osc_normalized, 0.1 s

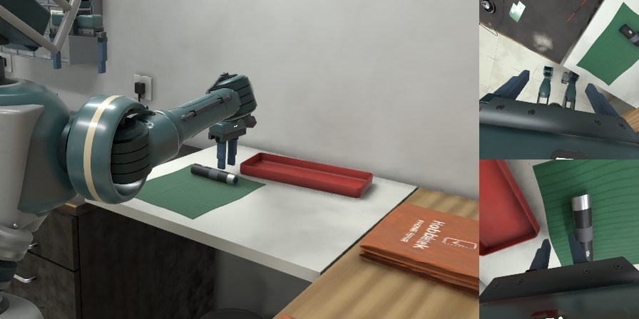R 625 -236 37, 0 0 -100, -95 31 0, 35. L 429 83 297, 0 0 -100, 0 -100 0, 110. Base. Camera -761 -656 509, 92 25 -30, 28 -96 5

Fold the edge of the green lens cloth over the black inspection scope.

[0.002, 0.003, -0.044, 0.000, 0.000, 0.000, 0.36, 0.000, 0.000, 0.000, 0.000, 0.000, 0.000, -1.00, 0.000, 0.000, 0.000]
